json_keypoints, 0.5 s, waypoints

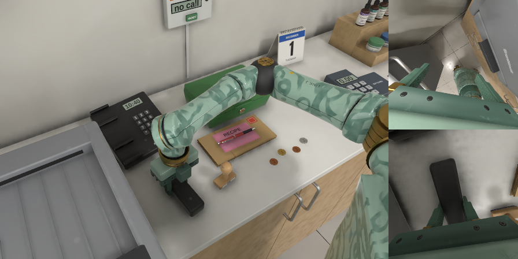R 524 -174 900, 1 0 -100, -60 -80 0, 40. L 532 355 1057, 0 0 -100, 0 -100 0, 110. Camera 382 220 1546, 16 -67 -72, -97 -24 1
{"right": {"points": [523.6, -173.0, 1019.7, 542.1, -149.7, 899.7, 506.3, -197.3, 899.8]}, "left": {"points": [532.3, 355.4, 1176.7, 532.2, 290.4, 1056.7, 532.2, 420.4, 1056.7]}}

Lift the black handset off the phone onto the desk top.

{"right": {"points": [523.9, -173.1, 1019.0, 549.5, -140.6, 898.9, 499.3, -207.4, 899.2]}, "left": {"points": [532.4, 355.2, 1176.7, 532.3, 290.2, 1056.7, 532.3, 420.2, 1056.7]}}
